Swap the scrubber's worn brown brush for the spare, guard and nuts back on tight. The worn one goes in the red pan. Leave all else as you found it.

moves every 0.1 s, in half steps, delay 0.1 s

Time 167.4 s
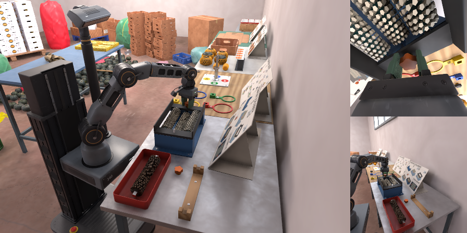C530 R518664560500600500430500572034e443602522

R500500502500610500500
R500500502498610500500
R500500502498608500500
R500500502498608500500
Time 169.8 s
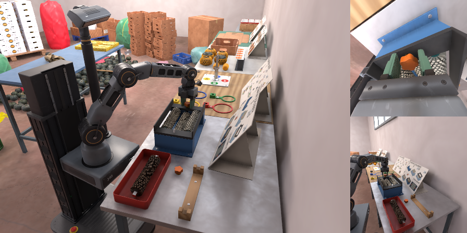C530 R518664560500600500590500457043e443602522

R500500500500392502500
R500500500500392500500
R500500498500394500500
R500500500500392500500
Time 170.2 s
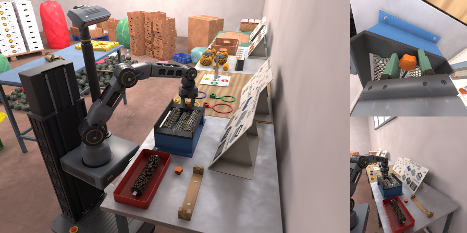C530 R518664560500600500594500535043e443603522

R500500500502392500500
R498500500502394500500
R500498498500394500500
R500500500500392500500
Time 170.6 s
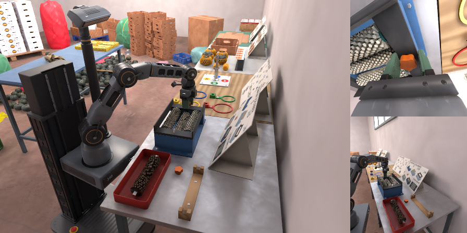C530 R518664560500600500539499592043e442602522

R500500500500392500500
R500500500500394500500
R500500500500394500500
R500500500500392502500
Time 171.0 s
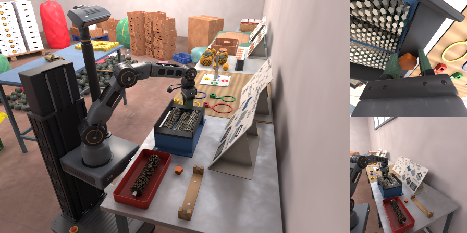C530 R518664560500600500461500592043e442602522

R500500500500392500500
R500500500500394500500
R500500500500394500500
R500500500500392500500
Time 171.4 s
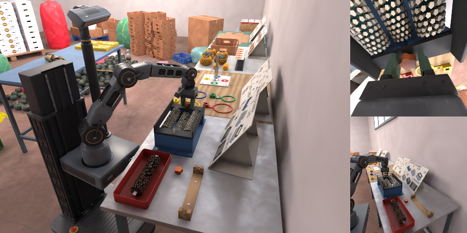C530 R518664560500600500406500535043e443603522

R500500498500392500500
R500498500500394500500
R500500500500394500500
R500500500500394500500
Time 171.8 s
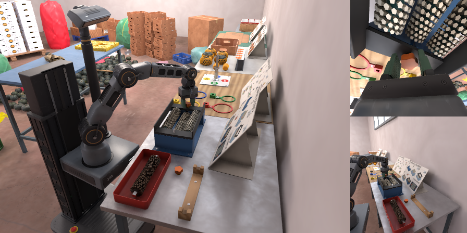C530 R518664560500600500410500456043e443603522

R500500500500392502500
R500500500500394502500
R500500500502392500500
R500498498502400500500
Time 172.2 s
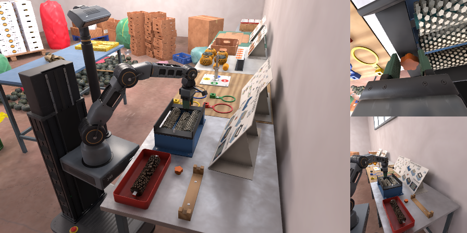C530 R518664560500600500469500405043e443603522

R500498498500438500500
R500500500
hold
R500500500500500500460
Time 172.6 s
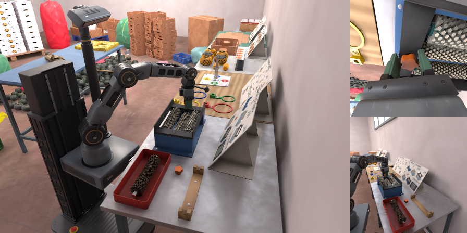C530 R518664560500600500507500400043e443603522

R500500500500500500460
R500500500500500500460
hold
R500500500500500500460
hold
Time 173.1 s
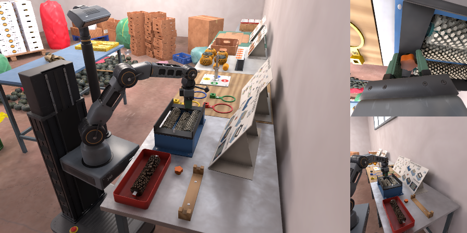C530 R518664560500600500507500400035e443603522

hold
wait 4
R498500502500546500500
R498500502500590500500
R498500502500606500500
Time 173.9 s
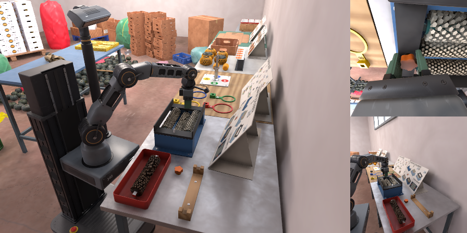C530 R518664560500600500484500401034e443603522

R498500502500608500500
R498500502500608500500
R499500504500610500500
R501500504498608500500
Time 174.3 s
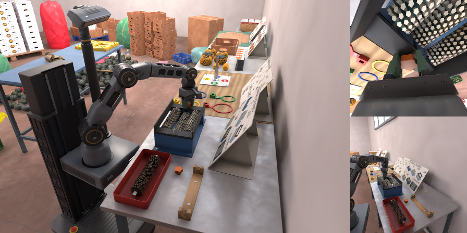C530 R518664560500600500418500442034e443602522

R501500504498608500500
R501500504498608498500
R501500504498610498500
R501500504500608500500
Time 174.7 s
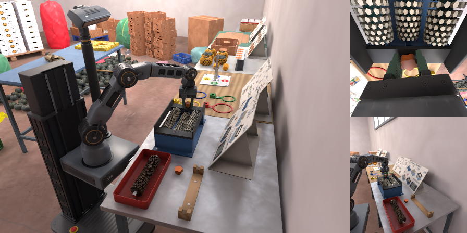C530 R518664560500600500402500519034e443602522

R501500504500610498500
R501500504500608498500
R501500504498608498500
R501500504498608498500
